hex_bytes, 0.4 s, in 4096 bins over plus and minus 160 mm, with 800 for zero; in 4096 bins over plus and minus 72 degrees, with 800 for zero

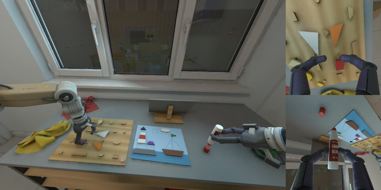R 311 351 254, -34 72 61, -88 -1 -48, 19, tips 0 -18 146, 0 18 146. L -308 497 336, 0 100 0, -28 0 -96, 33, tips 0 25 130, 0 -24 131. Base. Head 14 31. Camera 545, 0 53 85, 100 0 0

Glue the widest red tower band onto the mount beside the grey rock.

8028027FB800800800F8C8008008008008008008007FB7FC800800800BE18008008008008008007CCA29845800800
